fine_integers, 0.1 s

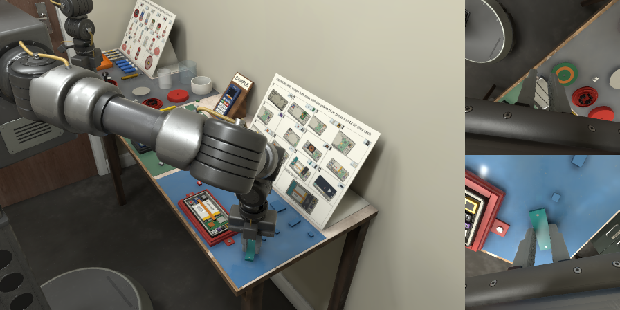R 364 -523 17, 0 1 -100, 58 -82 -1, 21. L 400 330 152, 0 0 -100, 91 42 0, 18. Base. Camera -125 -968 797, 55 58 -60, 73 -69 0
36359,-52311,1736,-29900,-9456,-17,2144,39963,32959,15165,16887,26433,2,1845,0,0,0

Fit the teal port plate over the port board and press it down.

36370,-52248,3619,-29920,-9390,-13,1867,39972,32959,15157,16888,26434,1,1845,3,-1,2
